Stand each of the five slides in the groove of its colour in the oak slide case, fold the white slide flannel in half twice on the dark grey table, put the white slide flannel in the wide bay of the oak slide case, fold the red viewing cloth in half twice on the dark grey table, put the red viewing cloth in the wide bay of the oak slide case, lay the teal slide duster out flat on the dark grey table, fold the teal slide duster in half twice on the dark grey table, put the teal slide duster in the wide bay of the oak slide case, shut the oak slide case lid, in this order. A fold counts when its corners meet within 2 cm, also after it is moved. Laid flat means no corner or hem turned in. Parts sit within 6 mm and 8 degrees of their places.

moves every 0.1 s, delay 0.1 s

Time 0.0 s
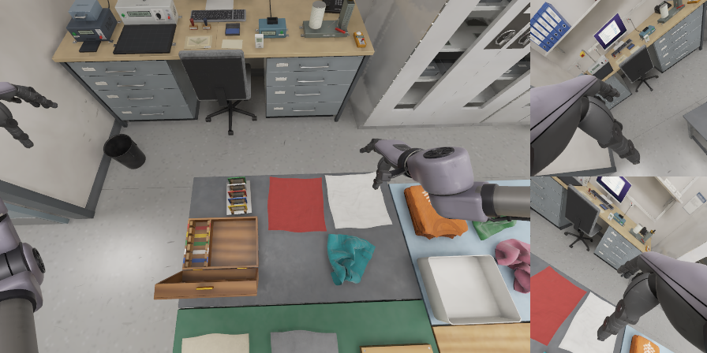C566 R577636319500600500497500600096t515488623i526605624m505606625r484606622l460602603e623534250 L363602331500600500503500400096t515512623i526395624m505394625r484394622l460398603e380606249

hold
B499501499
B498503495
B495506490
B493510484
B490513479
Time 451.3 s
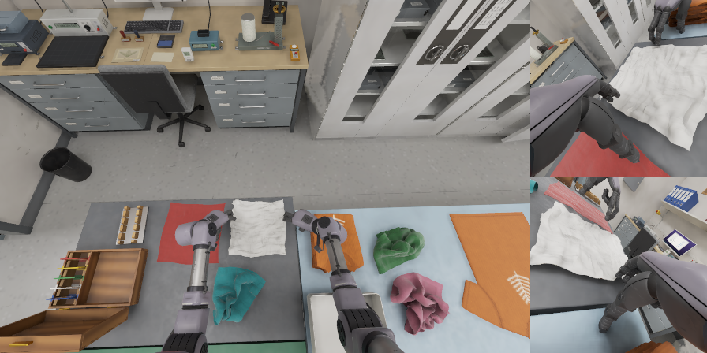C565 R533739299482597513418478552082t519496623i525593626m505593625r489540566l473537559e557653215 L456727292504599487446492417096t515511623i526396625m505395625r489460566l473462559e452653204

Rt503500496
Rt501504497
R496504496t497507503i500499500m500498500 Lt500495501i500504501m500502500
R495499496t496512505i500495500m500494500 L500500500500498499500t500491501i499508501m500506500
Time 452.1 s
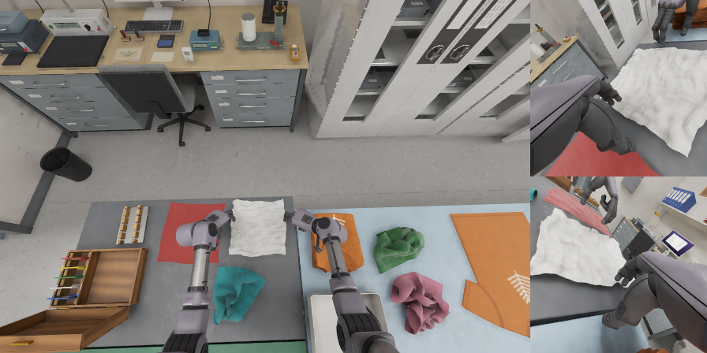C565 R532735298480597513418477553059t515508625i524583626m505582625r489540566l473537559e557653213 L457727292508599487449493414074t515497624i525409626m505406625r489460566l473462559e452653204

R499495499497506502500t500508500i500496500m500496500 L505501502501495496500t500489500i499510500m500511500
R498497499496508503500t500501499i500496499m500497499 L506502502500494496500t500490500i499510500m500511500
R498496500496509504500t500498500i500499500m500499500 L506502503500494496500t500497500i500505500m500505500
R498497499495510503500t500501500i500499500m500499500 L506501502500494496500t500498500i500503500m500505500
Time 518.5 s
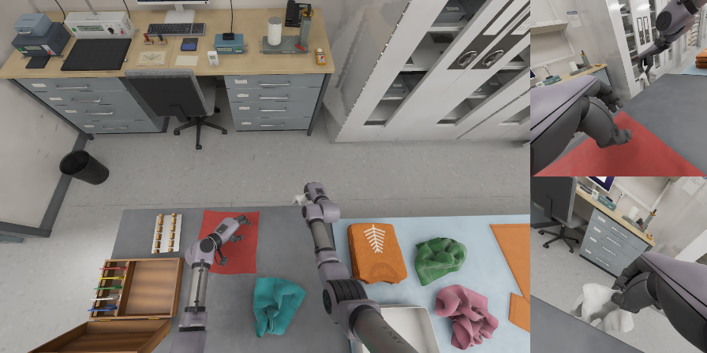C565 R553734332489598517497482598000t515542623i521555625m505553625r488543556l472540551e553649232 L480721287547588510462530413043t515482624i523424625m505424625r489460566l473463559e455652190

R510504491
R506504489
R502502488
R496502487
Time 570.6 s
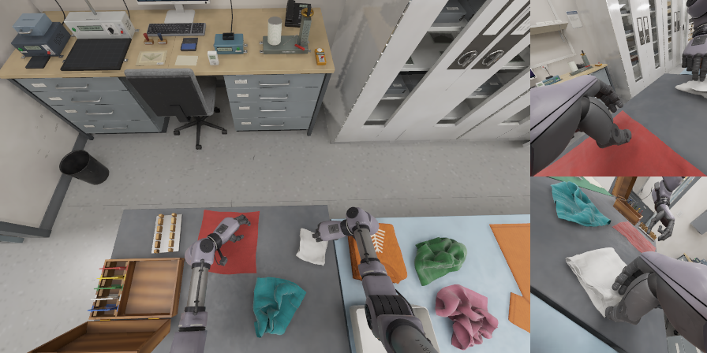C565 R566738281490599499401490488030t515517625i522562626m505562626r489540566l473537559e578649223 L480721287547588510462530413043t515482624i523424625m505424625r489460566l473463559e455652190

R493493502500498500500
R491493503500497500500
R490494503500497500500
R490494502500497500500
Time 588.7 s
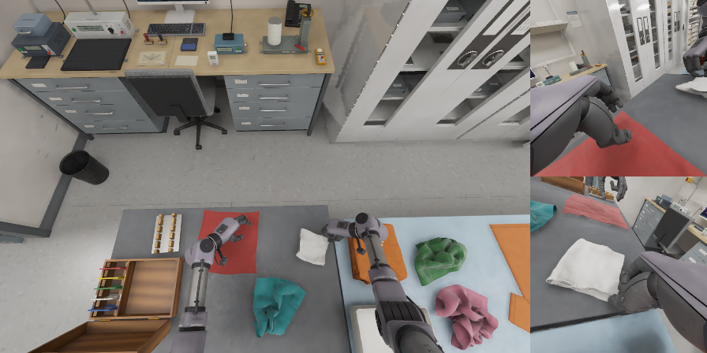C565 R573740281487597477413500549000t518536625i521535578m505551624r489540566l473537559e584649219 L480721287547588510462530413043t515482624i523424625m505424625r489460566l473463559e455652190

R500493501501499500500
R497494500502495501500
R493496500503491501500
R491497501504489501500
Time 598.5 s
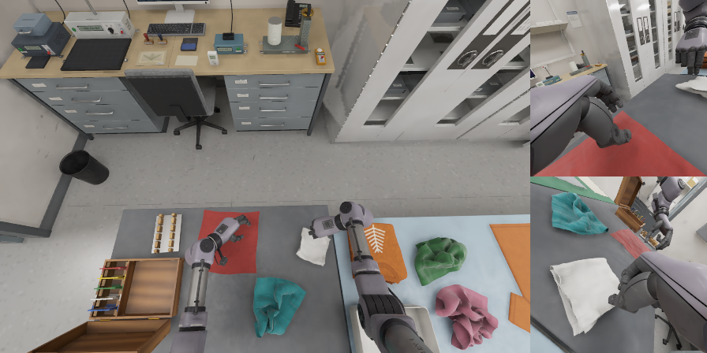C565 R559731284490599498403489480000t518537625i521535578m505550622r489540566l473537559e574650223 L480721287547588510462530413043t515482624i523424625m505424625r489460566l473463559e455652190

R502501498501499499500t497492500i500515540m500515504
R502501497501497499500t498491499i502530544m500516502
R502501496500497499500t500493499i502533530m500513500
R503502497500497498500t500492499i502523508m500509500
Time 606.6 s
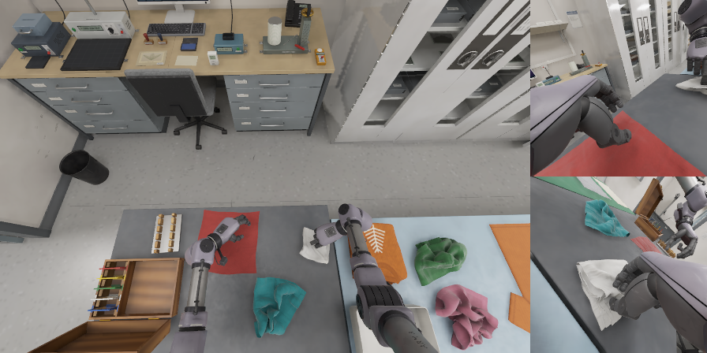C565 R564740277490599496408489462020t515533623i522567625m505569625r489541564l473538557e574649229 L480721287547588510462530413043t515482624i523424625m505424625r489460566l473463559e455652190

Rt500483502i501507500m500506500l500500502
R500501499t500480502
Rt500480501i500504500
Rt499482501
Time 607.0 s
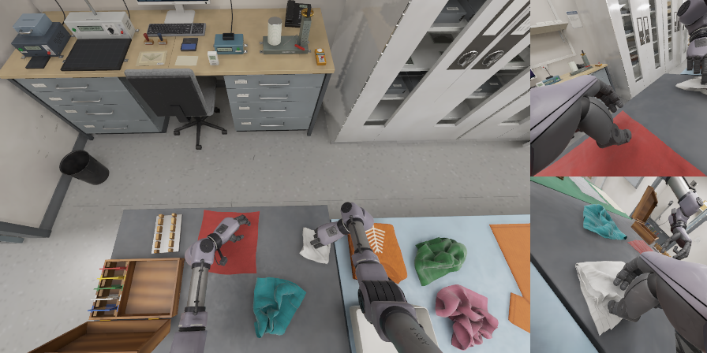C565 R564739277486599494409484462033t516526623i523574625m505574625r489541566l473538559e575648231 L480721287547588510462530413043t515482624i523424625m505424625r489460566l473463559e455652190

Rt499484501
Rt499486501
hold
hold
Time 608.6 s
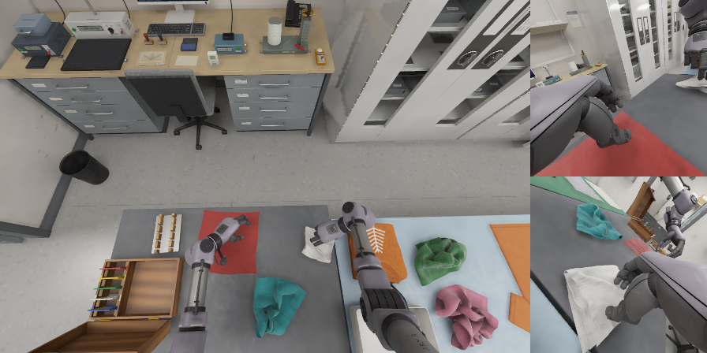C565 R563734279488599496407487467042t515518624i523575625m505575625r489541566l473538560e575649226 L480721287547588510462530413043t515482624i523424625m505424625r489460566l473463559e455652190

R497494508501504499500
R497495506501504498500
hold
hold
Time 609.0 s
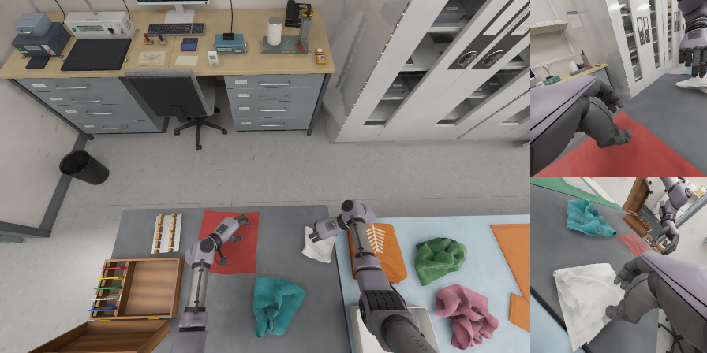C565 R562732283490599497405490472041t515519625i523575625m505575625r489541566l473538560e575650225 L480721287547588510462530413043t515482624i523424625m505424625r489460566l473463559e455652190

hold
hold
R500500500
Rt499494499i501509500m500508500
Rt499494500i501511501m500511502
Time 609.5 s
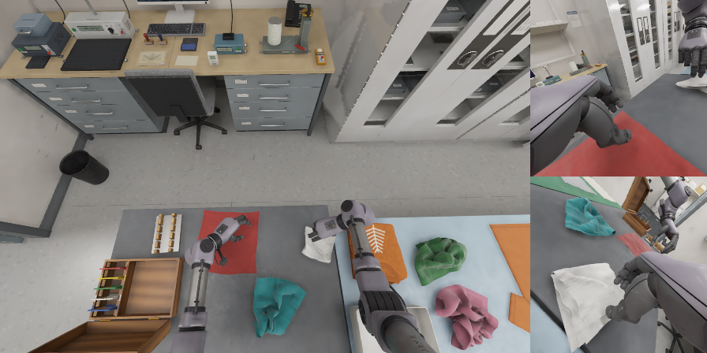C565 R562732283490599497405490472042t515518625i523576625m505575625r489541566l473538560e575650225 L480721287547588510462530413043t515482624i523424625m505424625r489460566l473463559e455652190

Rt499495500i501507501m500511502
Ri500504501m500511501
Ri500503500m500511500
Ri500504500m500511500
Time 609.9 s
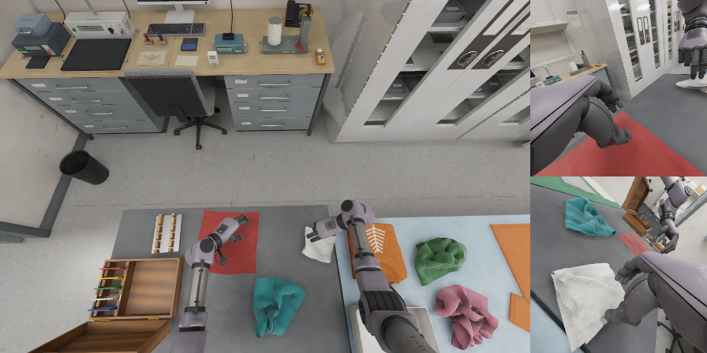C565 R562732283490599497405490472061t514512624i524586627m505590627r489541566l473538560e575650225 L480721287547588510462530413043t515482624i523424625m505424625r489460566l473463559e455652190

Ri500504500m500510499
Rm500508499
Ri500502500
Ri500502500m500502499
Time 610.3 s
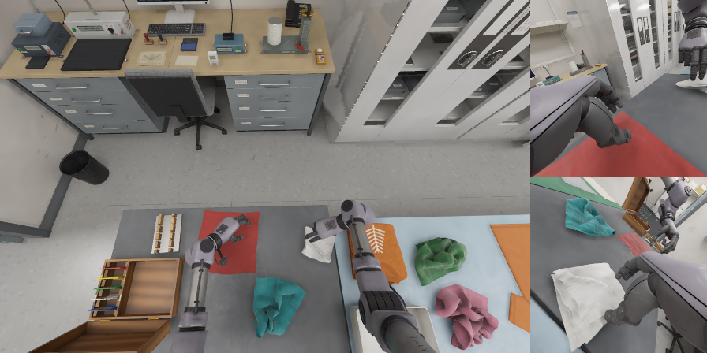C565 R562732283490599497405490472069t514512624i524590627m505603626r489541566l473538560e575650225 L480721287547588510462530413043t515482624i523424625m505424625r489460566l473463559e455652190

Ri500502500
Ri500502500
Ri500502500
Ri500502500
R501501499500500499500i500502500
R502502498501501498500i500502500
R503503497501502498500i500502500
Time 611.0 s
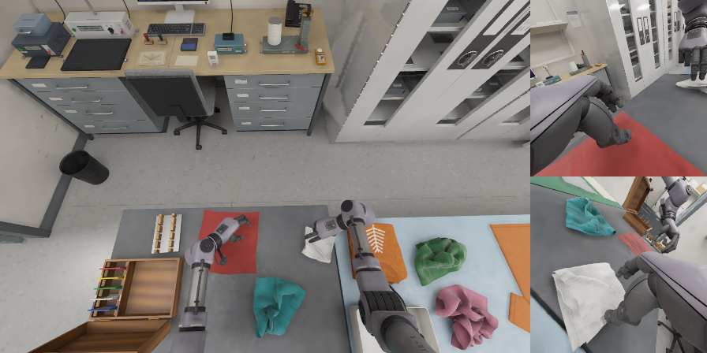C565 R562732283491600497404491472072t514512624i525595627m505604625r489541566l473538560e575650225 L480721287547588510462530413043t515482624i523424625m505424625r489460566l473463559e455652190

R503503496501502498500i500503500
R503503497501501498500i500503500
R503503497500501498500i500504499
R503502497500501498500i500504499
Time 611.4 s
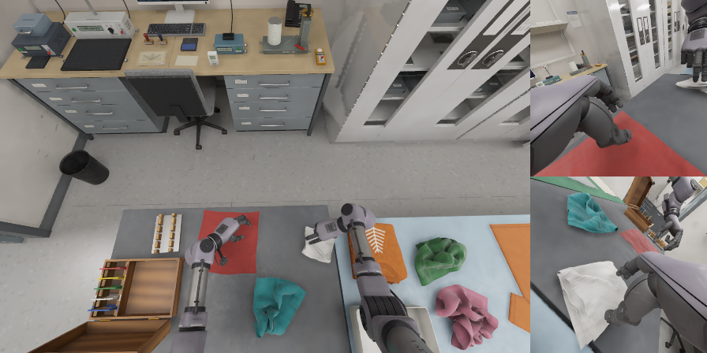C565 R564733281494600499404494474075t514512624i525600626m505604625r489541566l473538560e575650222 L480721287547588510462530413043t515482624i523424625m505424625r489460566l473463559e455652190

R503502497501501497500
R503503497501502497500
R502503497
hold
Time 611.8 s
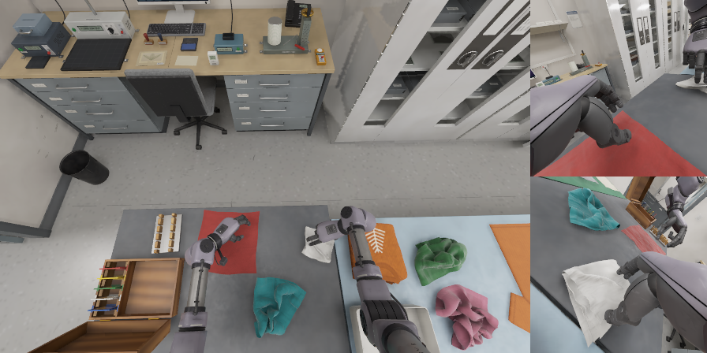C565 R565734280498600500403498476076t514512624i526603625m505604625r489541566l473538560e575651220 L480721287547588510462530413043t515482624i523424625m505424625r489460566l473463559e455652190

hold
hold
R500503500500500498500
R500507500
R499508500501500498500
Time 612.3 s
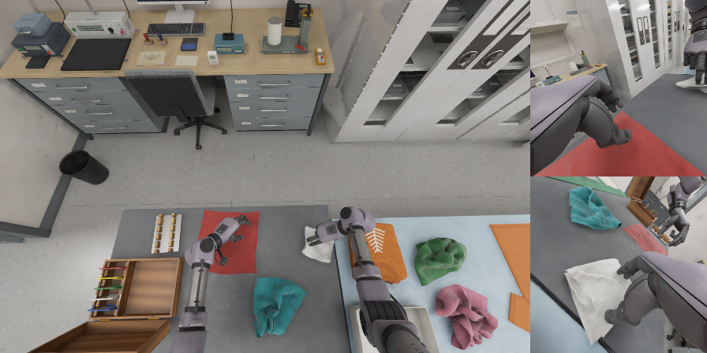C565 R565735280500600500403500476076t514512624i526603625m505604625r489541566l473538560e575651220 L480721287547588510462530413043t515482624i523424625m505424625r489460566l473463559e455652190

R499508500501500498500
R500507499
R500505500
R500503500
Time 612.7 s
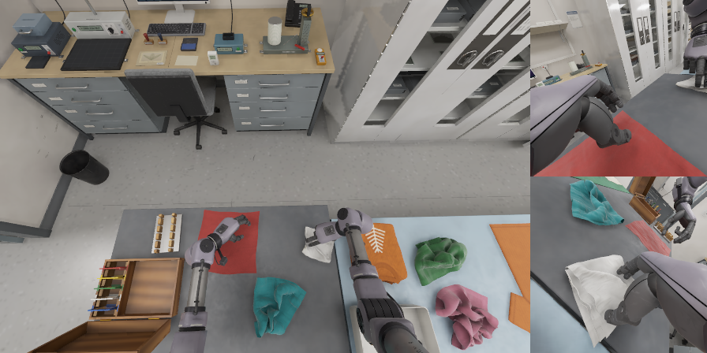C565 R565739280501600500403501476076t514512624i526603625m505604625r489541566l473538560e573651221 L480721287546588510462530413043t515482624i523424625m505424625r489460566l473463559e455652190

R500504500
hold
hold
hold
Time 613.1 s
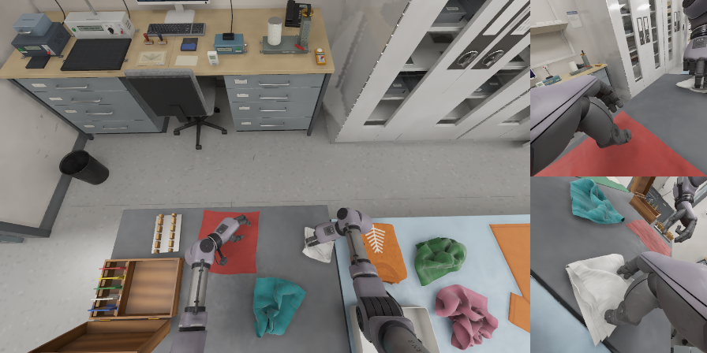C565 R565740280501600500403501476076t514512624i526603625m505604625r489541566l473538560e573651222 L480722287547588510462530413043t515482624i523424625m505424625r489460566l473463559e455652190

Rt498488500
Rt499491501
Rt499492501
Rt499492500
Rt499490499
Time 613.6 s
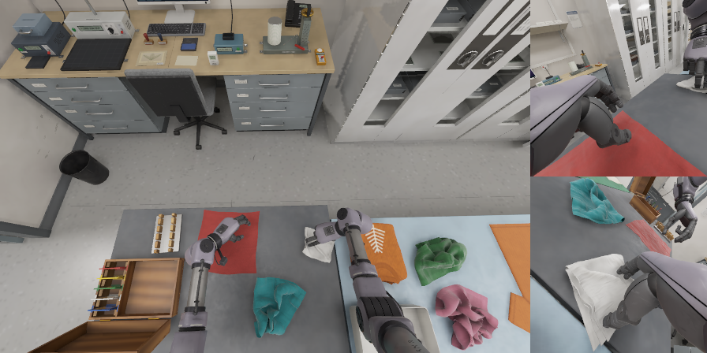C565 R565740280501600500403501476085t512503626i526603625m505604625r489541566l473538560e573651222 L480721287547588510462530413043t515482624i523424625m505424625r489460566l473463559e455652190

Rt499490498
hold
hold
hold
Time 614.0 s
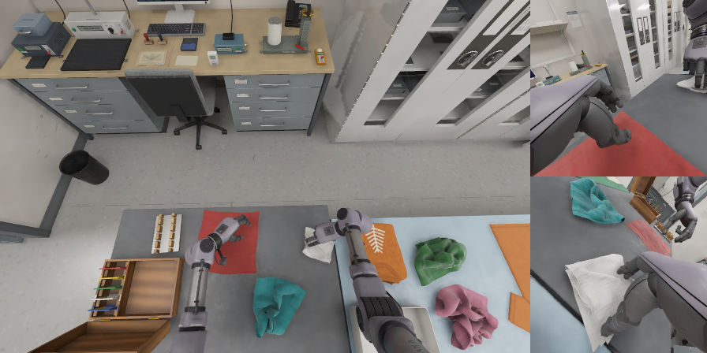C565 R565740280501600500403501476096t511493624i526603625m505603625r489541566l473538560e573651222 L480721287547588510462530413043t515482624i523424625m505424625r489460566l473463559e455652190

R500498500
R500495500
R500493500
R499493500
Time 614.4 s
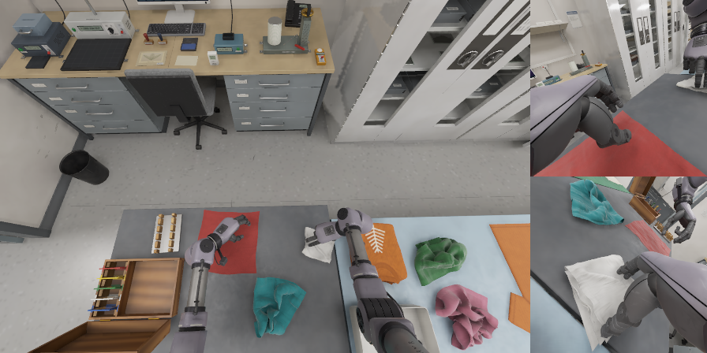C565 R565738280501600500403501476096t511492624i526603625m505604625r489541566l473538560e573651221 L480721287547588510462530413043t515482624i523424625m505424625r489460566l473463559e455652190

R496493501500501501500
R493493501500501502500
R492492502499502503500
R492492502499502503500
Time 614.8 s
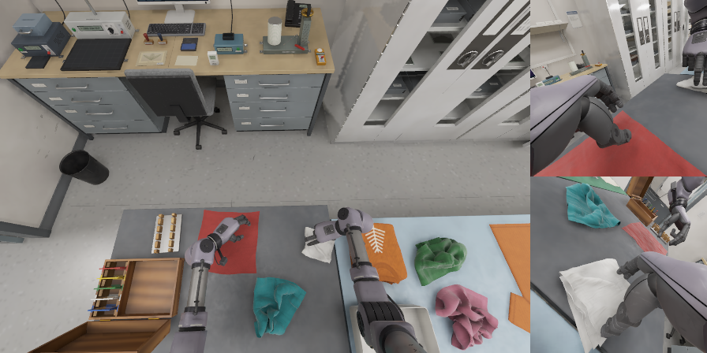C565 R563735280499600500403500478096t511492624i526603625m505604625r489541566l473538560e573651219 L480721287547588510462530413043t515482624i523424625m505424625r489460566l473463559e455652190

R492492503499501503500
R492493502499501503500
R495495502500501502500
hold
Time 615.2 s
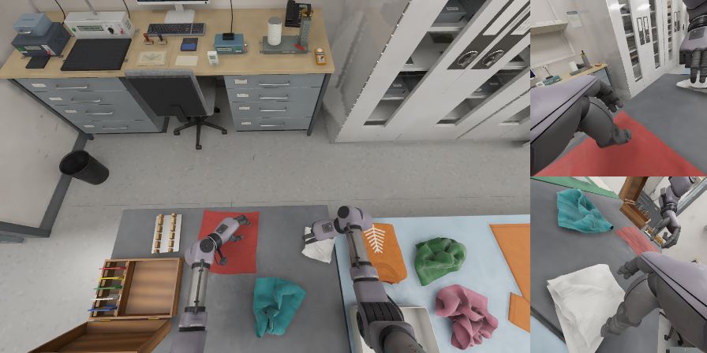C565 R560732281495600499402495480096t511492624i526603625m505604625r489541566l473538560e573651219 L480721287546588510462530413043t515482624i523424625m505424625r489460566l473463559e455652190

hold
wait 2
R500500499
R500500498 B502500500
R500501497 B503500500
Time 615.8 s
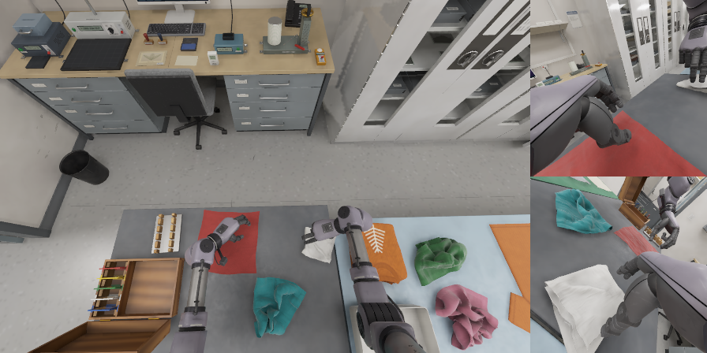C565 R560732281495600499402495480096t511492624i526603625m505604625r489541566l473538560e573651218 L480721287547588510462530413043t515482624i523424625m505424625r489460566l473463559e455652190

R500500497 B504500500
R501500494 B505500500
R501500493 B507500500
R501500493 B508501500
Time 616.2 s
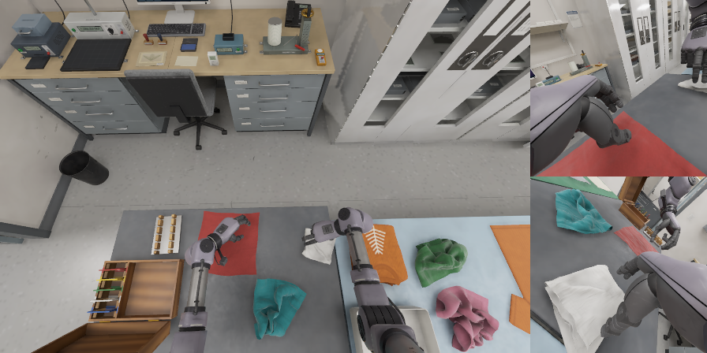C565 R560732279495600499402495480096t511492624i526603625m505604625r489541566l473538560e573651217 L480721287547588510462530413043t515482624i523424625m505424625r489460566l473463559e455652191

R501500492 B509501500
R501500489 B510501500
R502500489 B511501500
R502500489 B512501500
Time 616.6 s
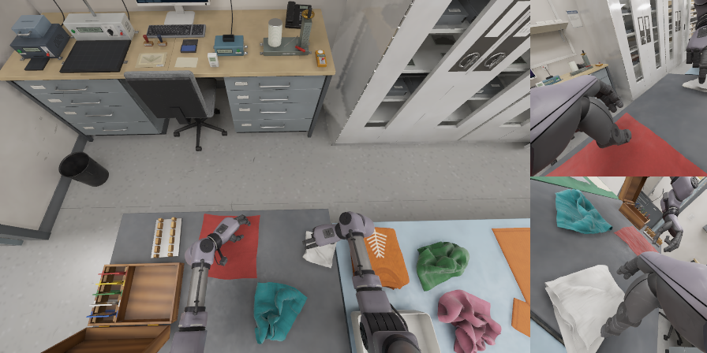C565 R557734276495600499402495480096t511492624i526603625m505604625r489541566l473538560e571654214 L476724288546588510462530413043t515482624i523424625m505424625r489460566l473463559e452655191

R501500487 B513501500
R501500486 B514501500
R501500486 B514501500
R501500485 B515501500
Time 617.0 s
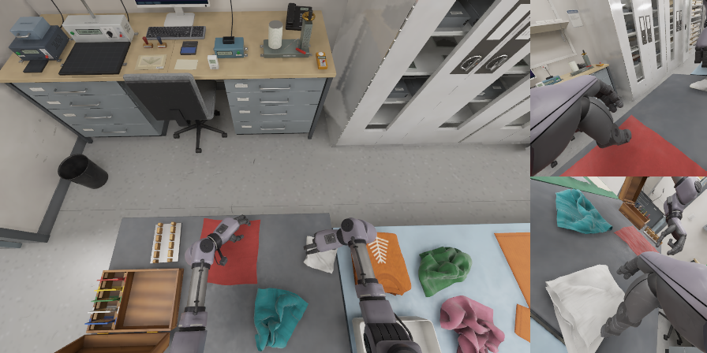C566 R559730266495600499402495481096t511492624i526603625m505604625r489541566l473538560e573650203 L478720284547588509460530413043t515482624i523424625m505424625r489460566l473463559e452651188

R502500484 B515501500
R502500484 B516501501
R502500484 B517501501
R502501484 B517501500
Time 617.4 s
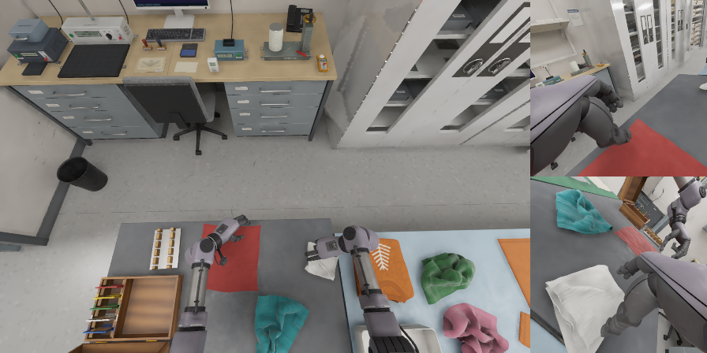C566 R560734264495600499402495480096t511492624i526603625m505604625r489541566l473538560e576653201 L478724287547588510462530413043t515482624i523424625m505424625r489460566l473463559e453654191

R502500484 B517501500
R502500483 B517502500
R502500483 B517502500
R501500483 B517501500
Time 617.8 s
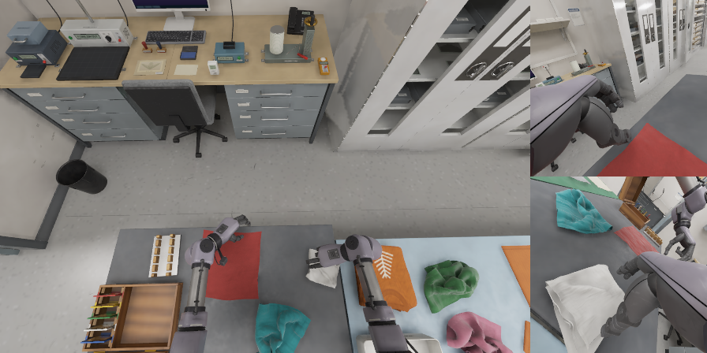C564 R557730264495600499402495481096t511492624i526603625m505604625r489541566l473538560e572649201 L474720295547588509461530413043t515482624i523424625m505424625r489460566l473463559e448651199

R502500483 B516501500
R503501483 B517501500
R502500485 B516501500
R502500485 B516501500
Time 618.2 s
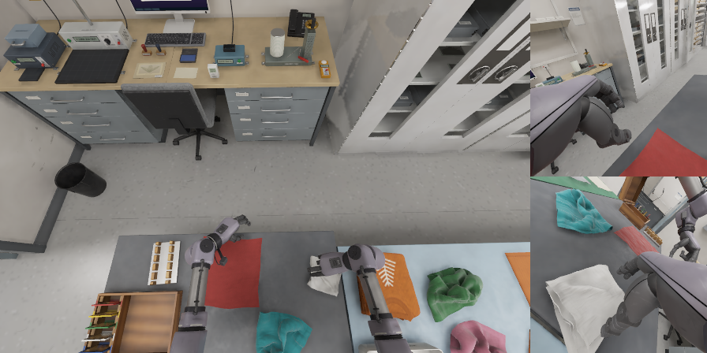C566 R559731247495600499402495482096t511492624i526603625m505604625r489541566l473538560e575647185 L476721287547588509460530413043t515482624i523424625m505424625r489460566l473463559e449651191

R502500484 B515501500
R501500486 B514502500
R501500486 B514502500
R501500486 B514501500
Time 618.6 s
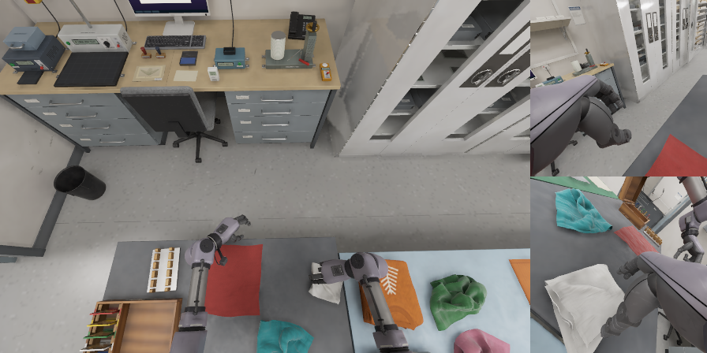C566 R561732243495600499402495479096t511492624i526603625m505604625r489541566l473538560e580646183 L476722287546588510463530412043t515482624i523424625m505424625r489460566l473463559e452652190

R502500489 B513500500
R502500489 B511501500
R501500489 B510501500
R500500490 B510501500
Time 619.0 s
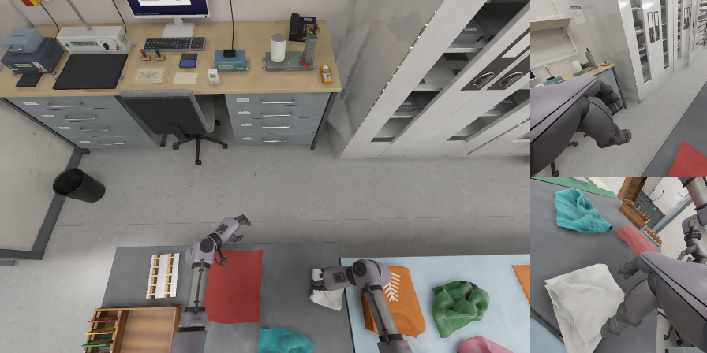C565 R563736237495600499402495481096t511492624i526603625m505604625r489541566l473538560e582648177 L479725287547588509461530413043t515482624i523424625m505424625r489460566l473463559e453656191

R502500492 B509500501
R501500493 B507500501
R500500493 B506501500
R500500494 B505501499
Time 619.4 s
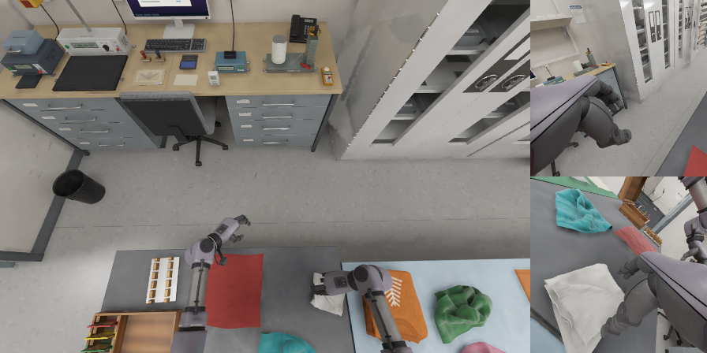C566 R561733232495600499402495481096t511492624i526603625m505604625r489541566l473538560e580644172 L476723286547588510461530413043t515482624i523424625m505424625r489460566l473463559e450654189

R500500497 B504500500
R501500498
B501500500
hold
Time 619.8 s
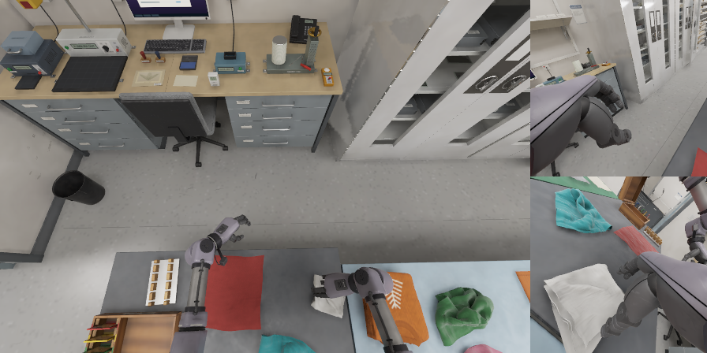C565 R565733237495600499402495481096t511492624i526603625m505604625r489541566l473538560e584643178 L480723293547588510461530413043t515482624i523424625m505424625r489460566l473463559e454653196

hold
hold
R500500499500501500500
R500500499500506500500
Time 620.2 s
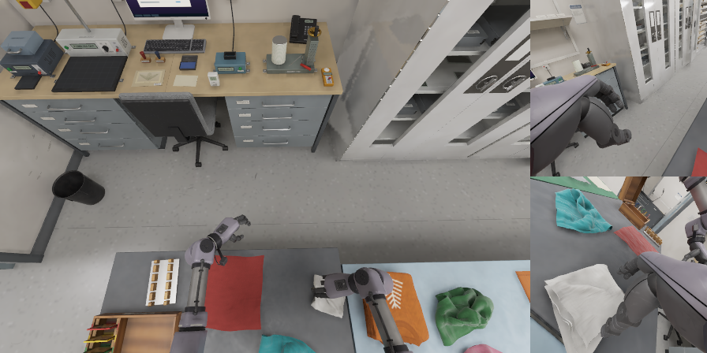C565 R565733236495600499402495481096t511492624i526603625m505604625r489541566l473538560e584643178 L480723293547588509461530413043t515482624i523424625m505424625r489460566l473463559e454653196

R500501498500511500500
R501501497500514499500
R501501497500515499500
R500501497500514500500
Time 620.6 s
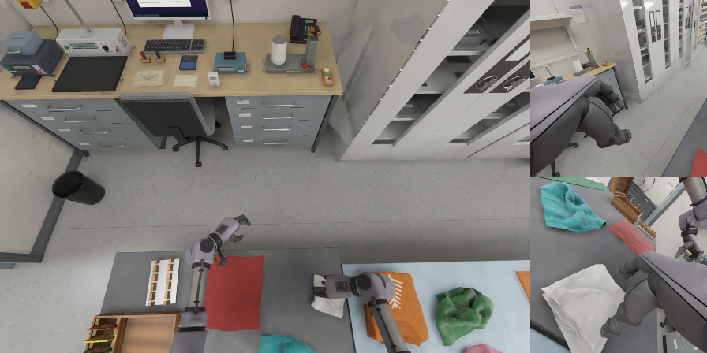C565 R565733236496600500400496494096t511492624i526603625m505604625r489541566l473538560e585641174 L480723293547588509461530413043t515482624i523424625m505424625r489460566l473463559e454653196

R500501497500514500500
R500501497500514499500
R500501497500514499500
R500501497500514500500
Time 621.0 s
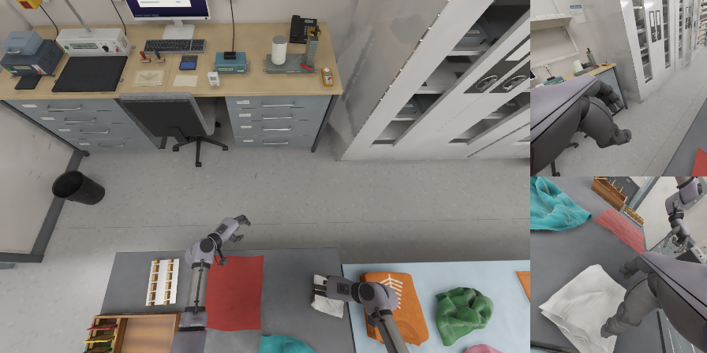C565 R565734234496600500401496516096t511492624i526603625m505604625r489541566l473538560e587638169 L480723293547588509461530413043t515482624i523424625m505424625r489460566l473463559e454653196

R500501497500514500500
R500501497500514499500
R500501497500514499500
R500501497500514500500
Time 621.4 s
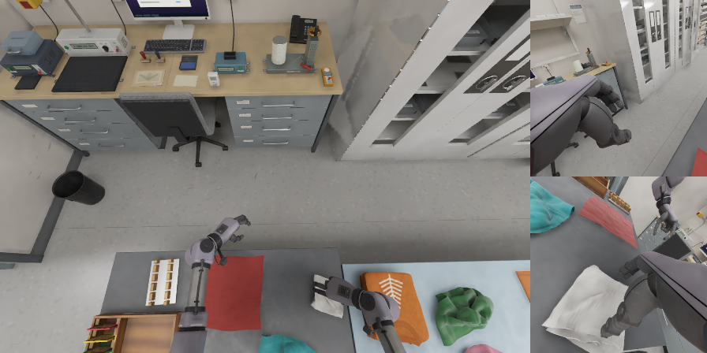C565 R565734233497600500407497537096t511492624i526603625m505604625r489541566l473538560e586635165 L480723293547588509461530413043t515482624i523424625m505424625r489460566l473463559e454653196

R501501497500514500500
R500501497500514499500
R500501497500514499500
R500501497500514499500
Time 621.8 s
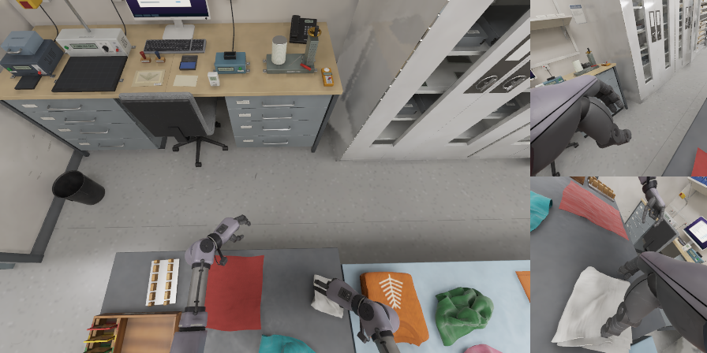C565 R565735232498600501417498555096t511492624i526603625m505604625r489541566l473538560e584633161 L480723293547588509461530413043t515482624i523424625m505424625r489460566l473463559e454653196

R501501498500514499500
R500501497500514500500
R499501497500514500500
R500501497500514499500
